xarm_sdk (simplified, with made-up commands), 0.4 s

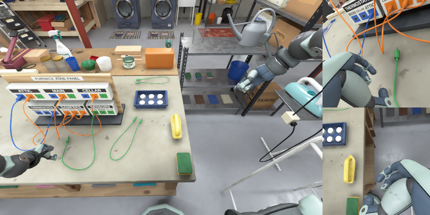R 461 -332 351, -19 80 -57, 59 -37 -72, 20, tips 14 17 91, 14 62 92, 5 37 62, -8 34 55. L 458 449 54, 18 -25 -95, -77 -64 2, 19, tips 14 -17 90, 14 -62 92, 6 -36 63, -8 -34 55. Base. Head -8 49. Camera 131 -11 676, 65 -10 -75, -15 -99 0
right.set_servo_cartesian([461.1, -331.6, 351.0, -128.4, -23.6, 31.1])
right.set_gripper_position(208)
right.move_thumb(13.6, 17.1, 90.5)
right.move_index(13.5, 62.2, 91.8)
right.move_middle(5.2, 36.7, 62.2)
right.move_ring(-8.5, 33.6, 55.5)
left.set_servo_cartesian([458.5, 449.3, 54.5, 178.6, -17.9, -50.1])
left.set_gripper_position(204)
left.move_thumb(13.8, -17.2, 90.2)
left.move_index(13.8, -61.8, 91.6)
left.move_middle(5.6, -36.5, 62.8)
left.move_ring(-8.3, -33.6, 55.3)
base.move(0.0, 0.0, 0.0)
head.move(-8.4, 48.7)

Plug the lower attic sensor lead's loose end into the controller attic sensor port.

right.set_servo_cartesian([461.6, -332.5, 350.6, -128.4, -23.6, 31.1])
right.set_gripper_position(209)
right.move_thumb(13.5, 17.0, 90.5)
right.move_index(13.2, 62.2, 91.7)
right.move_middle(5.2, 36.7, 62.3)
right.move_ring(-8.5, 33.5, 56.2)
left.set_servo_cartesian([495.2, 410.8, 42.9, 177.4, -21.1, -34.7])
left.set_gripper_position(205)
left.move_thumb(13.9, -17.0, 90.2)
left.move_index(13.6, -61.6, 91.8)
left.move_middle(5.6, -36.6, 62.0)
left.move_ring(-8.3, -33.7, 55.3)
base.move(0.0, 0.2, 0.0)
